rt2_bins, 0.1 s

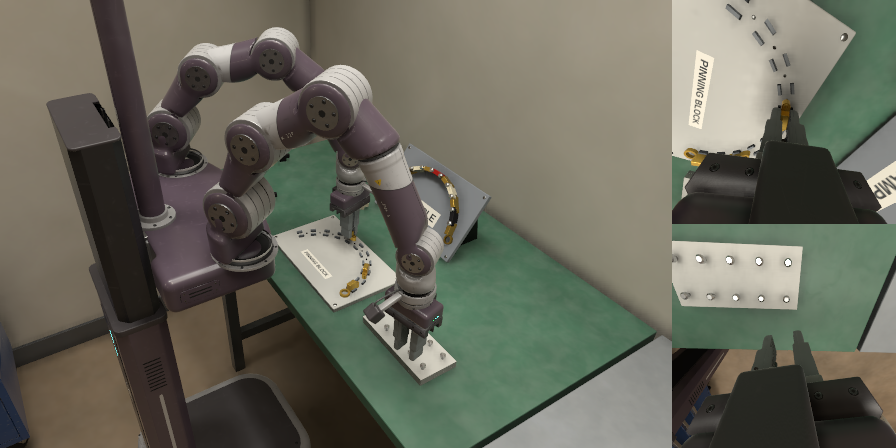R 249 -481 952, 0 0 -100, 22 -97 0, 26. L 388 -59 896, 0 1 -100, 96 28 0, 11. Base. Camera -244 -1032 1753, 42 69 -59, 86 -52 1

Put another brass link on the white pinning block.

0 128 128 128 128 128 128 186 128 128 127 128 128 128 254 128 128 128
